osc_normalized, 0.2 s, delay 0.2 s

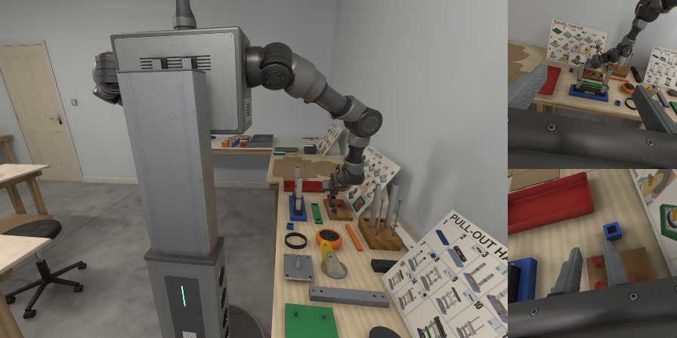R 477 -537 851, 82 0 -57, 1 -100 0, 28. L 469 72 1188, 0 -99 -16, -100 0 0, 110. Base. Camera -665 -292 1353, 94 13 -33, 13 -99 -2

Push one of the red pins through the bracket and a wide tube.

[0.006, 0.002, -0.084, 0.000, 0.000, 0.000, 0.50, 0.000, 0.000, 0.000, 0.000, 0.000, 0.000, -1.00, 0.000, 0.000, 0.000]
